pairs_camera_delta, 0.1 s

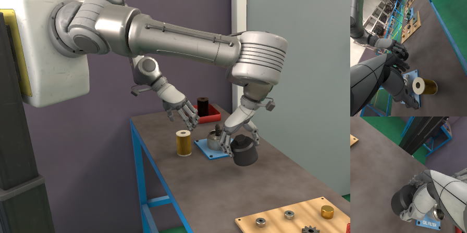R 226 103 1193, 33 82 47, -94 34 7, 75, tips 11 6 134, 25 96 135, 7 99 135, -11 95 131. L 22 22 1334, 30 79 54, -69 -21 69, 95, tips 9 5 134, 25 -106 136, 7 -107 136, -12 -107 132. Base. Camera 624, -6 -93 -35

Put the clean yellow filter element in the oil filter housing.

R: position x=+0 y=-1 z=+0 grip=-15 thumb thumb_x=-3 thumb_y=+35 thumb_z=-5 index index_x=-2 index_y=-18 index_z=-1 middle middle_x=+1 middle_y=-10 middle_z=-1 ring ring_x=+1 ring_y=-5 ring_z=+0 | L: position x=+0 y=-1 z=+0 rotation rx=-0.1 ry=+0.0 rz=+0.1 grip=+1 thumb thumb_x=+0 thumb_y=+1 thumb_z=+0 index index_x=+0 index_y=+0 index_z=+0 middle middle_x=+0 middle_y=+0 middle_z=+0 ring ring_x=+0 ring_y=+0 ring_z=+0 | base forward=+0 left=+0 turn_left=+0.0
